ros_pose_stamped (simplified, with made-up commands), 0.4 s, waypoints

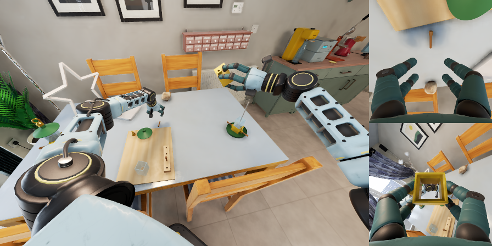R 601 175 473, 10 99 -14, 68 -17 -71, 51, tips 19 -34 131, 19 33 131, -19 33 131, -19 -34 131. L 573 588 116, 35 20 -91, -50 87 0, 51, tips 18 34 131, 19 -34 131, -19 -33 131, -19 33 131. Base. Head 34 45. Camera 123 48 682, 59 40 -70, 56 -83 0
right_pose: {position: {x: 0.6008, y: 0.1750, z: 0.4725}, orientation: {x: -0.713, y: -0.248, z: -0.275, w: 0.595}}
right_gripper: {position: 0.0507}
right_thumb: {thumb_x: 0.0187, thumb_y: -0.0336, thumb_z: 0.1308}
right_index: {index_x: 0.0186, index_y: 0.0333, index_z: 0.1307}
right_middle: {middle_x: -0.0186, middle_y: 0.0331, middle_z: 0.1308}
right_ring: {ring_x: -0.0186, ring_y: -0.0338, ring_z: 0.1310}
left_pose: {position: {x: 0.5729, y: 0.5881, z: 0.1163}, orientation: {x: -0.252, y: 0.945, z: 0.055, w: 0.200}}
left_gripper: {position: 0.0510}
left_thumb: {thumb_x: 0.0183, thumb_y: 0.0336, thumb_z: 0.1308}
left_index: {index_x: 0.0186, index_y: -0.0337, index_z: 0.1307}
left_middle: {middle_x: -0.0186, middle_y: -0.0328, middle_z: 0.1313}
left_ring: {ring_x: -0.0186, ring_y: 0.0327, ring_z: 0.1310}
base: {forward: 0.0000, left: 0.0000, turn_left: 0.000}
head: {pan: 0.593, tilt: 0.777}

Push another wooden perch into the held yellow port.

right_pose: {position: {x: 0.6006, y: 0.1753, z: 0.4545}, orientation: {x: -0.713, y: -0.248, z: -0.275, w: 0.595}}
right_gripper: {position: 0.0357}
right_thumb: {thumb_x: 0.0187, thumb_y: -0.0122, thumb_z: 0.1265}
right_index: {index_x: 0.0186, index_y: -0.0003, index_z: 0.1189}
right_middle: {middle_x: -0.0186, middle_y: -0.0006, middle_z: 0.1190}
right_ring: {ring_x: -0.0186, ring_y: -0.0011, ring_z: 0.1209}
left_pose: {position: {x: 0.5725, y: 0.5882, z: 0.0986}, orientation: {x: -0.252, y: 0.945, z: 0.055, w: 0.200}}
left_gripper: {position: 0.0506}
left_thumb: {thumb_x: 0.0182, thumb_y: 0.0333, thumb_z: 0.1307}
left_index: {index_x: 0.0186, index_y: -0.0334, index_z: 0.1307}
left_middle: {middle_x: -0.0186, middle_y: -0.0329, middle_z: 0.1312}
left_ring: {ring_x: -0.0186, ring_y: 0.0328, ring_z: 0.1310}
head: {pan: 0.592, tilt: 0.777}
